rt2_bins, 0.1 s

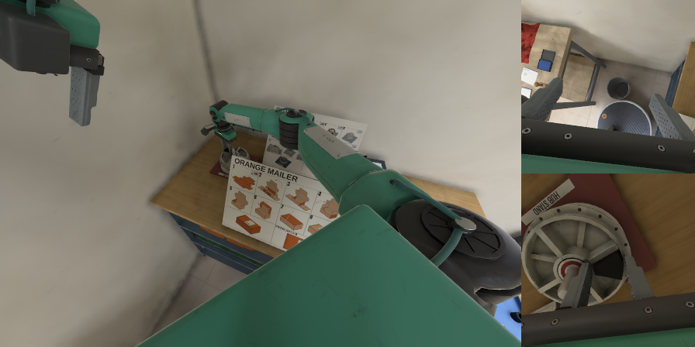R 798 -234 95, 0 -1 -100, 96 28 0, 41. L 379 99 589, 10 59 -80, 64 -66 -40, 110. Base. Head -30 49. Camera 124 -39 684, 57 -33 -75, -50 -87 0

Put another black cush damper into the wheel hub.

0 128 128 129 128 128 128 143 128 128 128 128 128 128 0 128 128 128 128 128
